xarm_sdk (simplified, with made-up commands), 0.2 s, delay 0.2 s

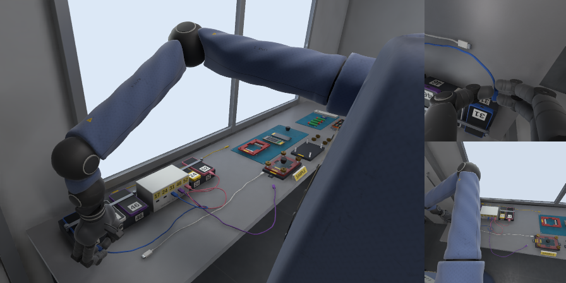R 631 217 74, 22 -11 -97, -22 96 -16, 2, tips 0 -14 159, 15 8 159, -15 13 161. Base. Camera 39 439 707, 59 -68 -44, -74 -67 4
arm.set_servo_cartesian([631.4, 216.7, 73.8, -170.8, 10.8, -165.3])
arm.set_gripper_position(13)
arm.move_thumb(0.0, -14.2, 158.7)
arm.move_index(15.2, 8.1, 159.3)
arm.move_middle(-15.2, 13.3, 160.8)
base.move(0.0, 0.0, 0.0)

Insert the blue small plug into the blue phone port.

arm.set_servo_cartesian([653.0, 206.2, 58.5, -170.0, 11.9, -176.6])
arm.set_gripper_position(0)
arm.move_thumb(0.0, -8.3, 155.5)
arm.move_index(15.2, 4.8, 157.4)
arm.move_middle(-15.2, 7.6, 158.1)
base.move(0.1, 0.0, 0.0)
